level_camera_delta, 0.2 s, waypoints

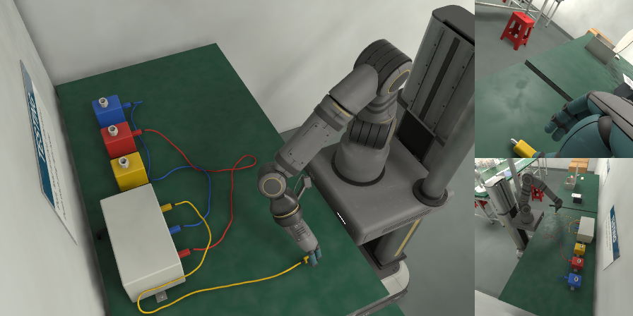R 154 889 451, 16 98 8, 45 0 -89, 24, tips 13 21 104, 17 58 105, 3 58 105. Base. Camera 940, -1 77 64, 100 1 0

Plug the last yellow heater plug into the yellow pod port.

R505531502500500500499t500500500i500500500m500501500 B500500500
